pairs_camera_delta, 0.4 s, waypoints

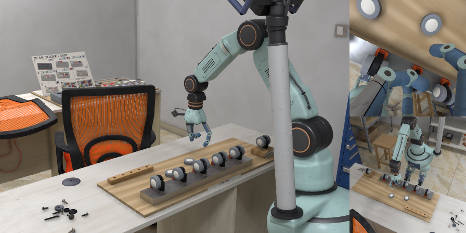R 83 106 1689, -1 95 30, 75 -19 63, 60, tips 0 24 114, 39 22 147, -39 23 147. Base. Camera 748, 2 -95 -30

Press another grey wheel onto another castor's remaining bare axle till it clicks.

position x=-19 y=+30 z=+48 rotation rx=+16.5 ry=+5.4 rz=-17.5 grip=-1 thumb thumb_x=+0 thumb_y=+0 thumb_z=-3 index index_x=+0 index_y=+0 index_z=+0 middle middle_x=+0 middle_y=+0 middle_z=+0 | base forward=+0 left=+0 turn_left=+0.0
